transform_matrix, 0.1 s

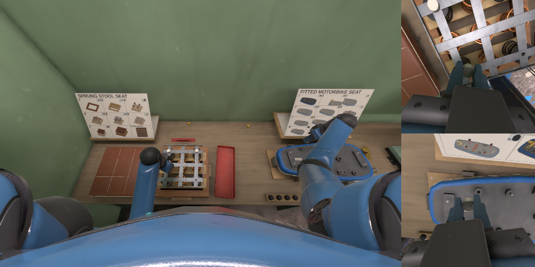R 518 -612 211, 17 4 -98, 26 -97 0, 21. L 353 169 210, 15 -9 -98, -50 -87 0, 20. Base. Head 0 58. Camera 99 2 946, 53 0 -85, 0 -100 0
right matrix: 0.951 0.259 0.167 0.518 0.256 -0.966 0.044 -0.612 0.173 0.001 -0.985 0.211; gripper: 0.021
left matrix: 0.853 -0.499 0.154 0.353 -0.491 -0.867 -0.087 0.169 0.177 -0.002 -0.984 0.210; gripper: 0.020
base: 0.000 0.000 0.000
head: 0.001 1.012

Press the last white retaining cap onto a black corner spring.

right matrix: 0.951 0.260 0.168 0.518 0.256 -0.966 0.045 -0.613 0.174 0.000 -0.985 0.211; gripper: 0.000
left matrix: 0.853 -0.499 0.154 0.353 -0.491 -0.867 -0.085 0.168 0.176 -0.003 -0.984 0.211; gripper: 0.000
base: -0.005 0.040 0.000
